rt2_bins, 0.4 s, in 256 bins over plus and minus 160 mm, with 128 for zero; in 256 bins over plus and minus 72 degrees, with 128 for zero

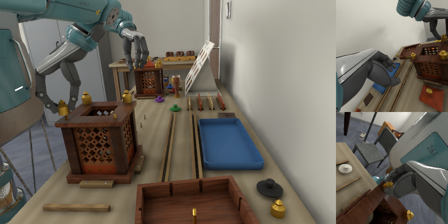R 315 -51 1013, -1 0 -100, -97 -26 1, 17, tips 16 31 124, 24 63 125, 6 63 125. L 423 214 1057, 2 -37 -93, -74 62 -26, 29, tips 15 -25 125, 24 -69 125, 6 -69 125. Base. Camera 590 -494 1153, -9 94 -34, 100 8 -5

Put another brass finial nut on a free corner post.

0 130 128 127 129 127 128 251 128 128 128 128 128 128 128 128 128 128 128 128 128 128 128 177 128 128 128 128 128 128 128 128 128 128 128 128
